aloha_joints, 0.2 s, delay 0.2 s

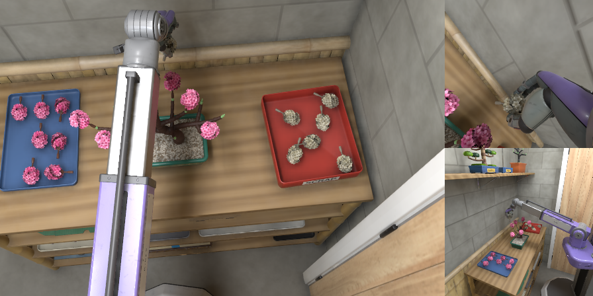R joints 27 104 201 -4 -68 -22, 729 -355 1060, -12 -26 -96, 98 -18 -7, 40, tips 15 17 122, 24 72 123, 6 72 123, -8 28 64, -17 31 56. Torso joints 601. Base. Camera 9 -212 2053, 36 -15 -92, -39 -92 0
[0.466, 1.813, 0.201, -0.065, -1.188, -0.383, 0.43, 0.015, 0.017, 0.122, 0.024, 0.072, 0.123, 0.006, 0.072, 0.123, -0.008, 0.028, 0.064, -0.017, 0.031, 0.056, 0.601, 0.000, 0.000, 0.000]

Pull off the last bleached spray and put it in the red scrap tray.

[0.707, 1.742, 0.178, 0.227, -1.030, -0.459, 0.27, 0.016, 0.034, 0.118, 0.023, 0.064, 0.121, 0.006, 0.063, 0.120, -0.008, 0.028, 0.062, -0.017, 0.031, 0.057, 0.601, 0.000, 0.000, 0.000]
